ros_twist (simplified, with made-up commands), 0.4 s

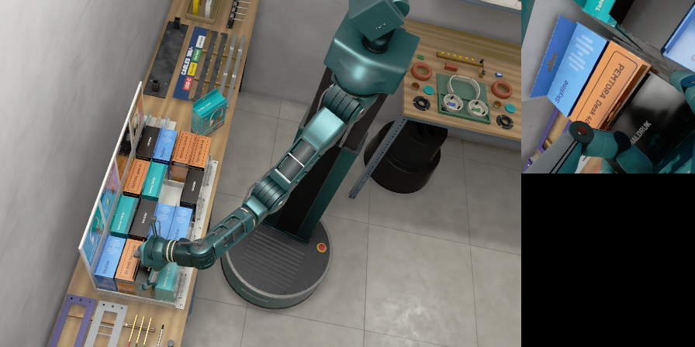R 617 -348 169, 13 -51 -85, -22 82 -53, 107, tips 0 28 102, 68 40 152, -68 39 152. Base. Camera 1040 0 1594, -52 -9 -85, -41 90 15

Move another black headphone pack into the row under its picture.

twist: {linear: {x: 0.000, y: 0.002, z: 0.144}, angular: {x: 0.00, y: 0.00, z: 0.00}}
gripper: {position: 0.092}
thumb: {thumb_x: 0.000, thumb_y: 0.000, thumb_z: 0.000}
index: {index_x: 0.000, index_y: 0.000, index_z: 0.000}
middle: {middle_x: 0.000, middle_y: 0.000, middle_z: 0.000}
cmd_vel: {linear: {x: 0.000, y: 0.000}, angular: {z: 0.000}}
